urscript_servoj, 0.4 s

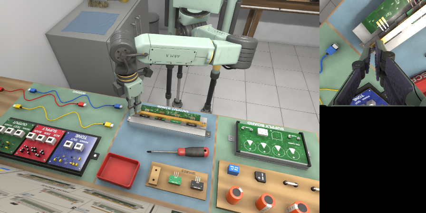R joints -44 107 76 100 70 100 152, 700 -80 76, 0 0 -100, 54 84 0, 7. Torso joints 537. Camera 1102 182 622, -61 -24 -75, -36 93 -1
servoj([-0.7595, 1.8673, 1.3310, 1.7482, 1.2294, 1.7454, 2.6527])
rq_move(239)
set_torso([0.537])

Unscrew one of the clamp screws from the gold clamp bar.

servoj([-0.7744, 1.9071, 1.3625, 1.7488, 1.1969, 1.7059, 2.2701])
rq_move(255)
